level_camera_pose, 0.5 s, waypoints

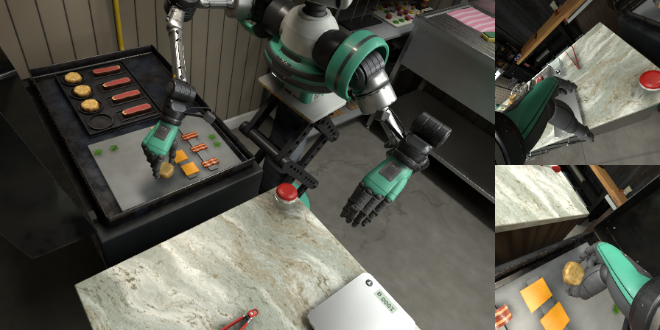R -128 794 711, 0 100 0, -44 0 -90, 35, tips 15 12 125, 15 79 125, 6 44 69, -10 40 61, -21 40 55. L 362 655 532, 0 100 0, 76 0 65, 96, tips 15 12 123, 21 -106 124, 4 -106 125, -13 -107 122, -28 -104 102. Base. Camera 848, 10 72 69, 99 -14 0
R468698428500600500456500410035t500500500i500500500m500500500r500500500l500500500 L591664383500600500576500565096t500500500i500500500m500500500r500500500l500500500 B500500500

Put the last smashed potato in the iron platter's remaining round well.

R446696448500600500451500413020t500507500i500495500m500500498r500501499l500500499
